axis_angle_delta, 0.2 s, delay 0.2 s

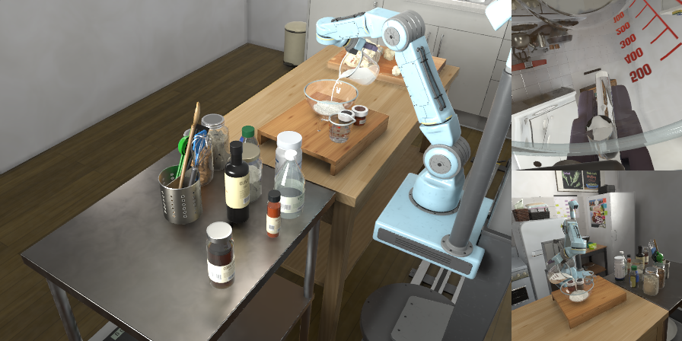R 438 -267 316, -65 -65 -39, 71 -71 -2, 13. Base. Camera -128 1364 969, 45 -68 -58, -83 -55 0

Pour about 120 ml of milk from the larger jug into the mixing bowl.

position: 0.7 0.8 0.3; rotation: -0.68 0.73 0.00 5.4; gripper: 0.0
